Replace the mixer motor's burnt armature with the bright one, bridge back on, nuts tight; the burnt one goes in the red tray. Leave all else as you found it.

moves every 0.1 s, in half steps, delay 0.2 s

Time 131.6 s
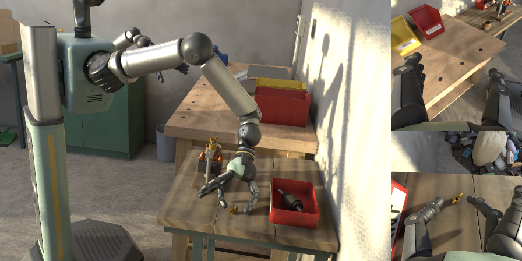C521 R535653491479566428402485515045t500465645i523602629m500527647r477602629e501550544 L478606698567548443428525435126t500576645i523426647m500426647r477426647e370609761

hold
hold
hold
Rt500502499
hold
hold
hold
Rt500502500
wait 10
Rt500501501
hold
hold
hold
R496500499
R496496499t500500499
R496486499
R496474499
R496474499504506493500
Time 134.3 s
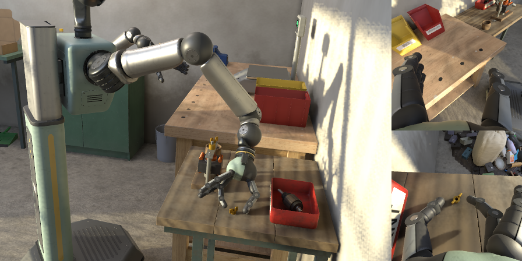C521 R535652491478566428402484515044t500466645i523602629m500527647r477602629e501549544 L478606698567548443428525435126t500576645i523426647m500426647r477426647e370609761

R496482499509512484500t500501500
R498488498515518478500t500502501
R499490496517522475500t500503501e473478472
R499490496517526475500t500503500e474478476
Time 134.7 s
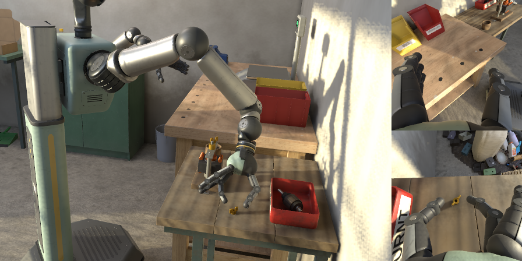C521 R535648491480573434403493522043t500466645i523602629m500527647r477602629e496545538 L478606698567548443428525435126t500576645i523426647m500426647r477426647e370609761

R498490500517526477500t500503500
R498492500517526477500t500503500
R498494498517526477500t500503500
R499492496519528479500
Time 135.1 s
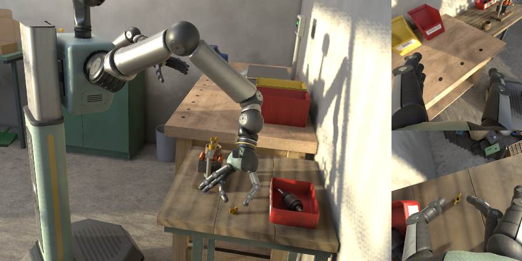C521 R535647491483584448409507541040t500469645i523602629m500527647r477602629e488541530 L478606698567548443428525435126t500576645i523426647m500426647r477426647e370609761

R500492498520528482500
R498492498518528483500
R498494498518530483500
R501494496520530484500
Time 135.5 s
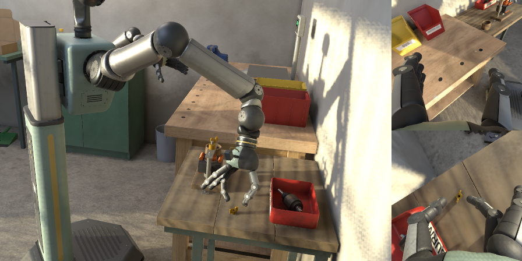C521 R536646491486592464421512561039t500471645i523602629m500527647r477602629e481542522 L478606698567548443428525435126t500576645i523426647m500426647r477426647e370609761

R500494498519530486500
R498494498519532486500
R498494498521532488500
R500494498520532490500
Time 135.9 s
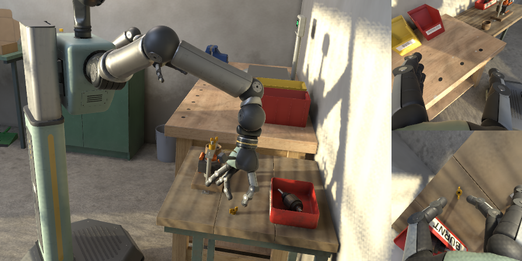C521 R536645491491598480439510579038t500471645i523602629m500527647r477602629e475544515 L478606698567548443428525435126t500576645i523426647m500426647r477426647e370609761

R500496498520530492500
R498498498520530492500
R498498498522532494500
R498502500517526495500
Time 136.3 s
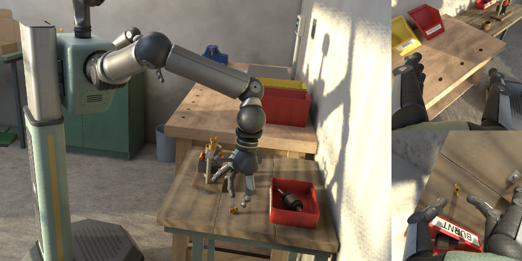C521 R537645490495600498460500592038t500471645i523602629m500527647r477602629e471548510 L478606698567548443428525435126t500576645i523426647m500426647r477426647e370609761

R498506500513518497500
hold
hold
R496498499500500500500
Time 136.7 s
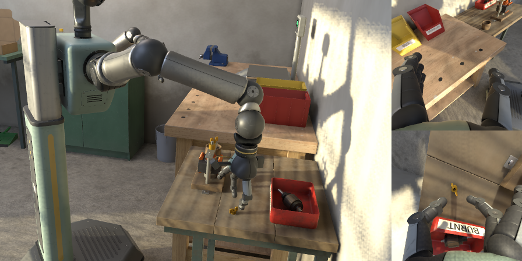C521 R537646490498600508474491596038t500471645i523602629m500527647r477602629e470552508 L478606698567548443428525435126t500576645i523426647m500426647r477426647e370609761

R496498499
hold
hold
R498496502
hold
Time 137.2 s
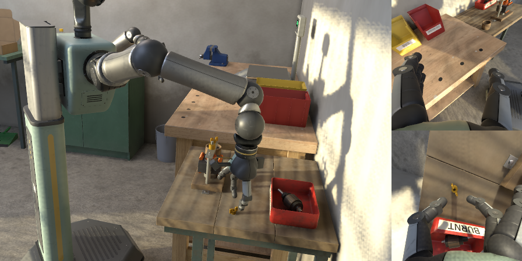C521 R537646490498600509474491596038t500471645i523602629m500527647r477602629e470552508 L478606698567548443428525435126t500576645i523426647m500426647r477426647e370609761

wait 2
R498502502500486500500t500504500m500496500
R497506504500472500500t500505500m500494500
R497512504498468500500t500505500
R497518504498468500500t500505500m500494500
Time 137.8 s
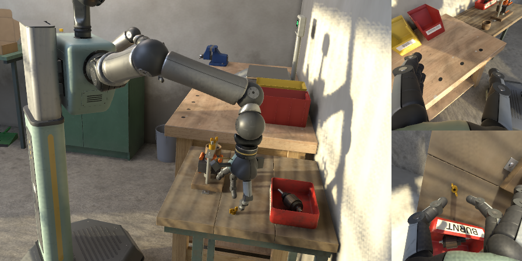C521 R537647491497600508464491593033t500474645i523602629m500524647r477602629e471552508 L478606698567548443428525435126t500576645i523426647m500426647r477426647e370609761

R497520504500470500500t500505500m500494500
R497520504500474500500t500505500m500494500
R498514502500484500500t500505500m500494500
R498508502t500505500m500494500
